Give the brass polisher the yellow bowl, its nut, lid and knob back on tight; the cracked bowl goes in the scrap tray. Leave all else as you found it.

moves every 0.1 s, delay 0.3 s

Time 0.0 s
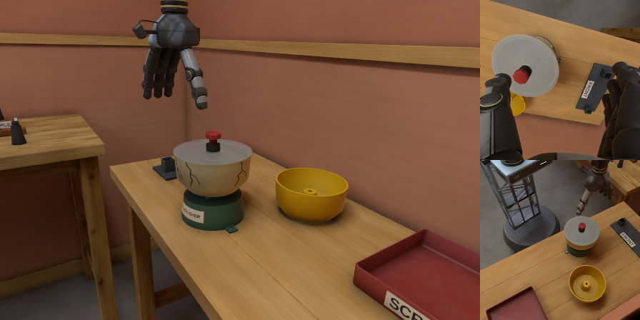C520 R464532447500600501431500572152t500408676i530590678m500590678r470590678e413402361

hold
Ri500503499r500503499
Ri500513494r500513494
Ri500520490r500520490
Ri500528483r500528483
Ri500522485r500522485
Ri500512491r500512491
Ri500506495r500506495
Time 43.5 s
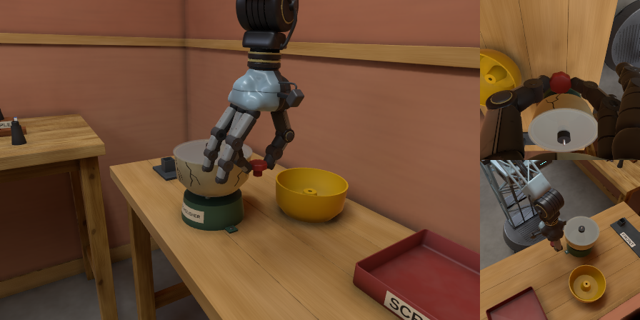C520 R512558399500600500412500453028t500473675i530595676m500525678r470594676e453419327

R505553491500512500500
R504550493500512500500
R503542495500509499500
R502531497500505499500
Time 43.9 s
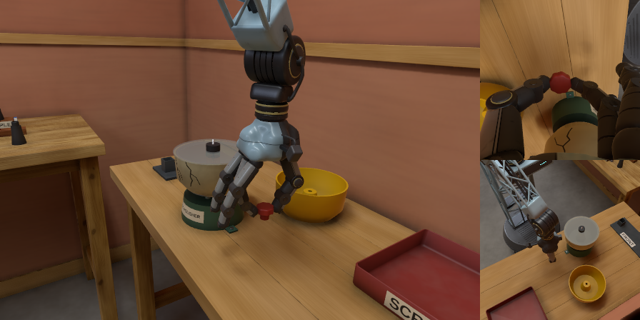C520 R516580394500600500404500470028t500473675i530595676m500525678r470594676e462428330

R501521499
R500514499
R500507500
hold
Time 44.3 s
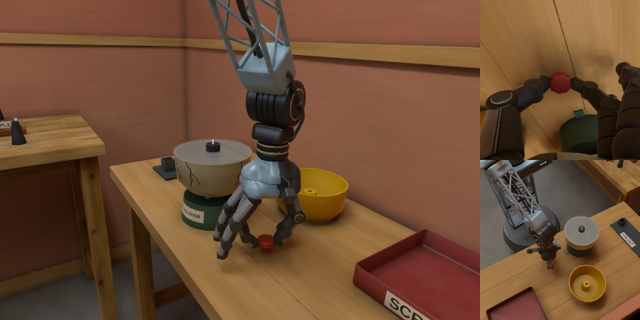C520 R517596393500600500402500481028t500473675i530595676m500525678r470594676e469437335

hold
hold
Rt500510497m500484495
R499500500t500500501m500499500
Rt500499500m500501500
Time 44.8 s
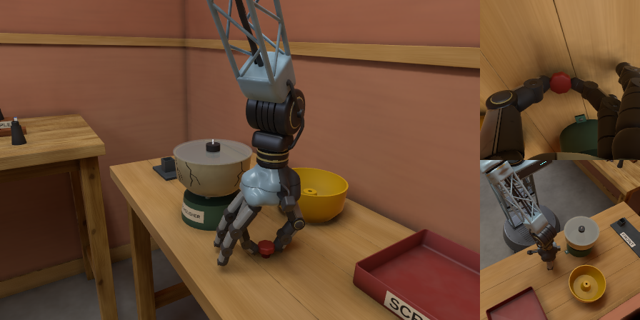C520 R517598393500600500402500481028t500474675i530595676m500525678r470594676e471439336

hold
Rt500500499
R500500501t500499500m500501500
Rt500495500i500502499m500504500r500502499
Rt500490500i500516492m500509500r500515492
Rt500489500i500520489m500509499r500517491
Rt500494500i500518489r500517490
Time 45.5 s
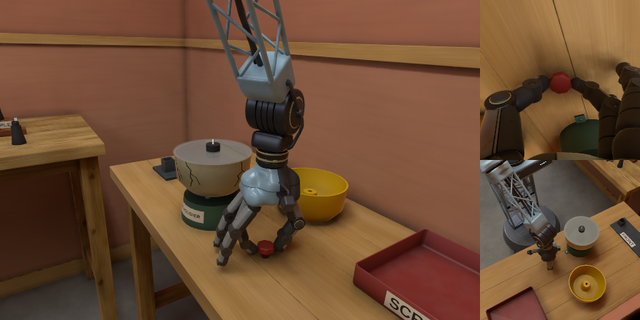C520 R517598393500600500402500481033t500471675i530595676m500528678r470594676e471439336

R500492500i500511492m500502500r500515490
R500480500i500509492r500513490
R500464500i500509493r500510492
R500452499
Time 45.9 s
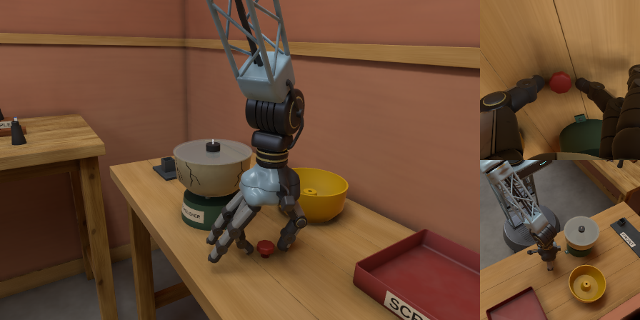C520 R517598393500600500402500481051t500462676i530613667m500536678r470610668e471439336

R500445500
R500444500
R500444500i500501499r500501499
R500444500
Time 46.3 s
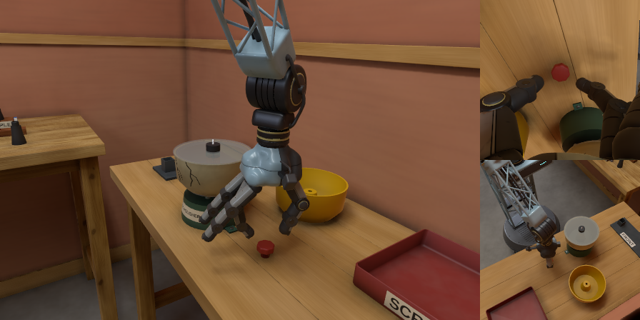C520 R517586393501600501402501481052t500462676i530623658m500537678r470623658e465432332

R499450502500501500500
R496458505499502500500
R490469515499510501500
R482476526500521501500
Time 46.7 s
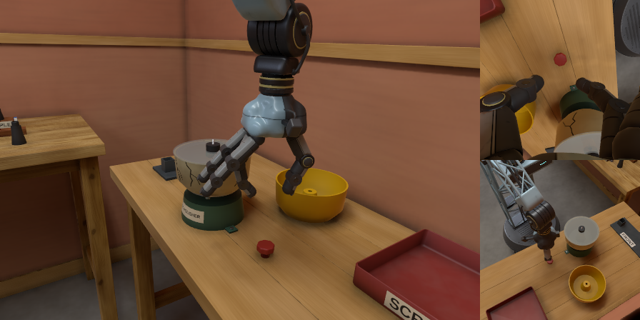C520 R517563393501600501402501481052t500462676i530624657m500537678r470624657e455420327

R476483534500531500500
R473487537500537500500
R473491537500540500500
R473495537500541500500
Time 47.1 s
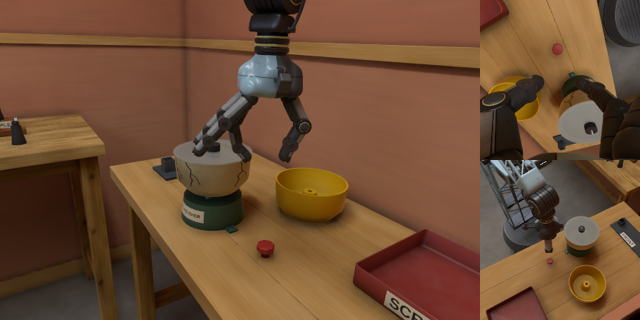C520 R513548398500600500400500495052t500462676i530625657m500537678r470625657e446414330

R473497537500540500500
R473499536500539500500
R474500535500539500500
R475501534500539500500
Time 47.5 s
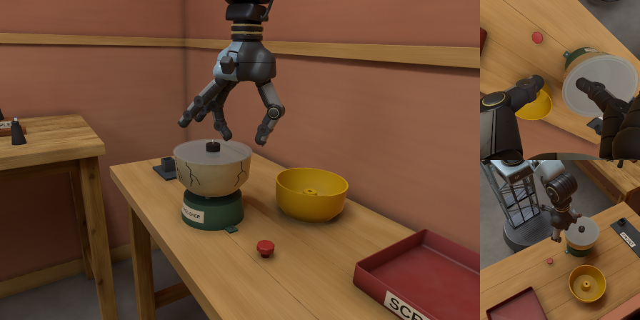C520 R503544413500600500412500548052t500462676i530625657m500537678r470625657e438410342

R477503532500539500500
R482508525500534500500
R489518515500522500500
R495523507500511500500
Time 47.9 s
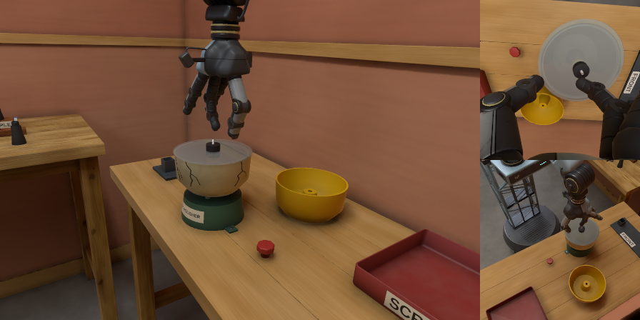C520 R492544428500600500451500587052t500462676i530625657m500537678r470625657e432408354

R498522501
R499515500
R500507499
hold
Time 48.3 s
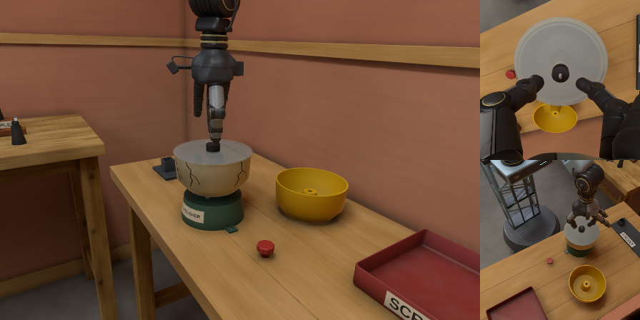C520 R487550435500600499483501599052t500462676i530625657m500537678r470625657e431411362

hold
hold
R500501500t500502500m500497500
R500503500m500497499
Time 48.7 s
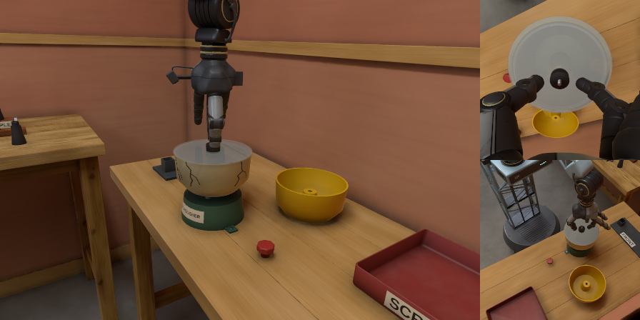C520 R487554435500600500484500599052t500462676i530625657m500537678r470625657e433412363

R500505500t500512497i500496504m500482495r500496504
R500506500t500501500i500501500m500498500r500500501
R500506500t500504500i500499500m500495500
R500506500t500498501i500501499m500506502r500501499
R500500500t500499501i500502498r500501499
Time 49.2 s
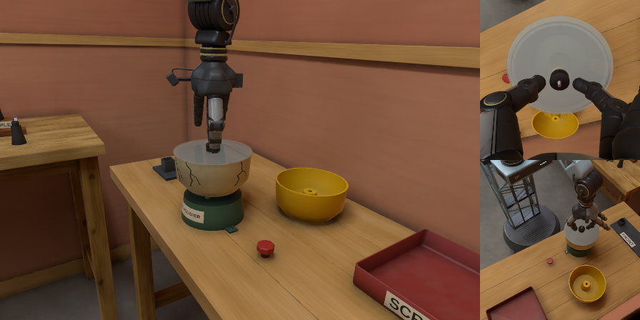C520 R487556435500600500484500599037t500467675i530624658m500527676r470624658e433412364

Ri500503497m500505502
Ri500504496m500505502r500502498
Rt500499501
Rm500505501
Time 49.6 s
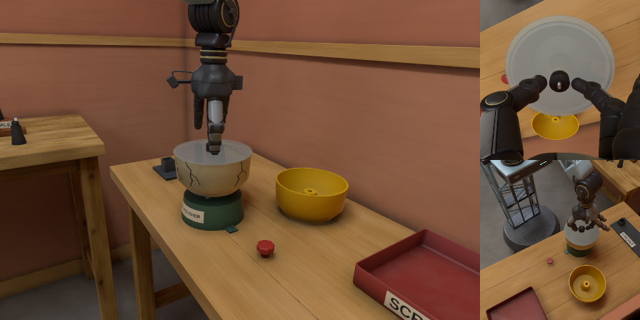C520 R487557435500600500484500599040t500466675i530622659m500530677r470623659e434413364

Rr500503497
Rt500501500i500503497m500503501r500502498
Rt500504500m500497501
Rt500506500m500492501
Rm500490500
Rt500506500m500494500
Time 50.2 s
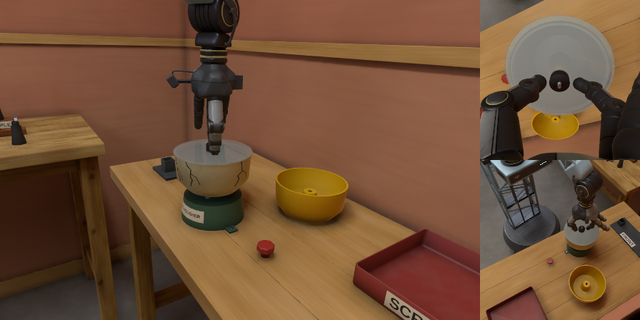C520 R487557435500600500484500599043t500466676i530621660m500532678r470622659e433413364

Rt500501500m500498500
Rt500507498i500503498m500490497r500501499
Rt500513495i500499501m500480492r500498502
Rt500518493i500494504m500474489r500494505
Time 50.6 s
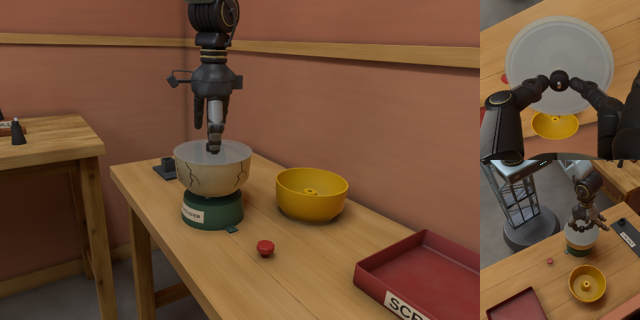C520 R487556435500600500484500599031t500471676i530620661m500525678r470622660e433413364

R500494500t500517494i500492506r500492506
R500482500i500492506m500475490r500491507
R501471501i500492505r500493505
R502466504i500492505r500493504
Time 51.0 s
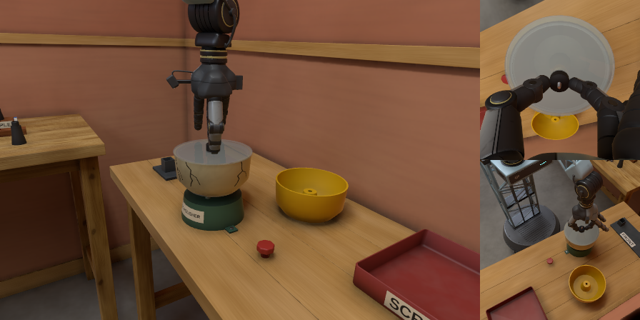C520 R487557435500600500484500599027t500473675i530617663m500523677r470618663e433413364

R507472513500504500500i500492505r500497502
R513481525500510500500i500492505r500496503
R518491536500519500500i500492505r500494503
R522497543500529500500i500494503r500497502
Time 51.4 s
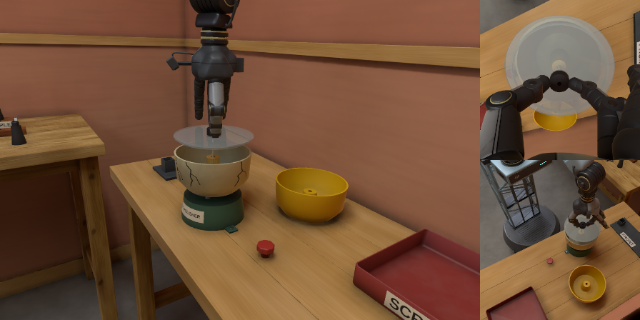C520 R487546436500600500484500599027t500473675i530608670m500523677r470608670e430410361

R523500546500537500500
R524502547500541500500i500498501r500498501
R524506546500542499500i500497501r500499500
R524510545500542499500
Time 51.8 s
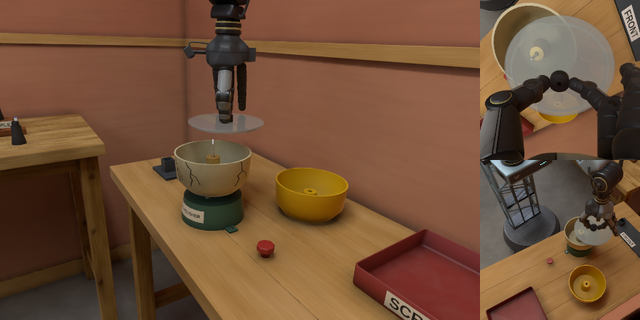C520 R495542451500600500515500599027t500473675i530599675m500523677r470604673e432414370

R523515544500542499500r500499500
R522519543500542499500i500498500r500496502
R518526536501542498500
R514534527501542498500r500495502
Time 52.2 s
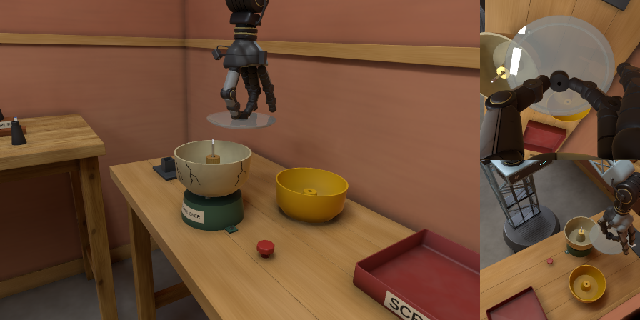C520 R504545469499600499568501573027t500473675i530596676m500523677r470603673e436427386

R509542517501539498500
R507548511500535499500
R505551509500526499500r500497501
R505552508501515499500
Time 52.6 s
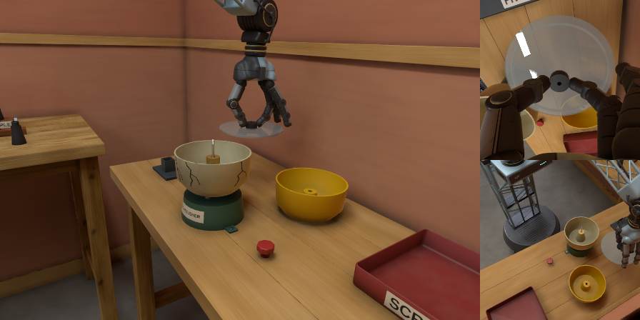C520 R511556483500600499597501523027t500473675i530594676m500523677r470598675e439443402

R504552507501506499500
R503551505
R502546503
R501537501
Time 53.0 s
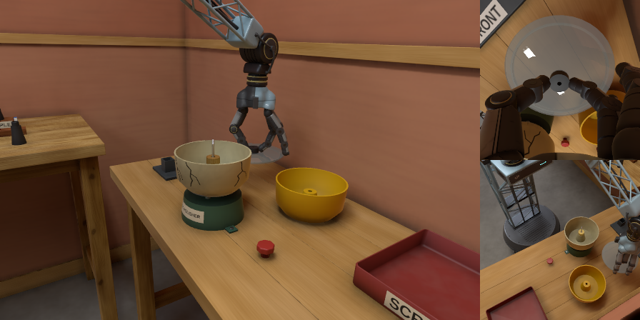C520 R513577487500600499600500491027t500473675i530594676m500523677r470595676e441457411

R501525500
R500517500
R500509500
hold
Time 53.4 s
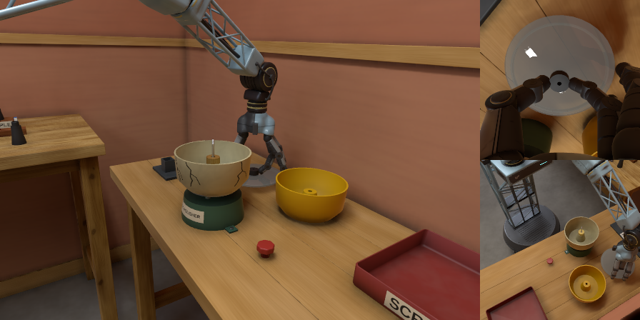C520 R514595488500600499600500491027t500473675i530594676m500523677r470594676e444469415

hold
hold
Rt500512497m500482494
Rt500503499m500495498
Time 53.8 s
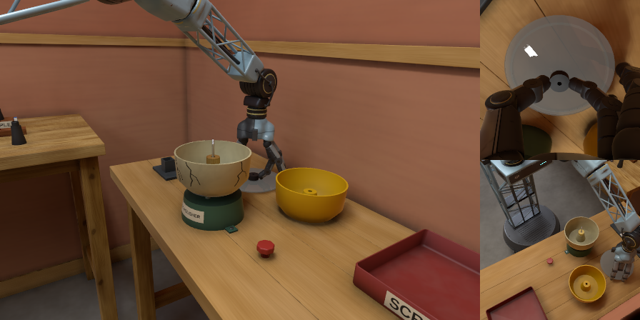C520 R514598488500600500600500491027t500473675i530594676m500523677r470594676e444471415

Rt500499500m500501500
R500501500
Rt500499500
Rt500499500m500501500
Rt500496500i500504498m500504500r500504498
Rt500491500i500513494m500509500r500514493
R500498499t500495500i500517491m500505500r500517491
R500488499t500492501i500517490m500507501r500517490
R500474500t500496501i500515490r500514490
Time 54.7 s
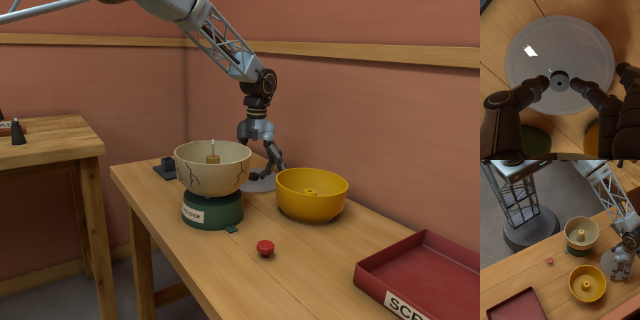C520 R514598488500600500600500491034t500470675i530596675m500527677r470596675e444471415

R500457500t500499500i500512491m500502500r500512491
R500447500t500501500i500509494r500509493
R500443500i500506495m500499500
R500443499r500503497
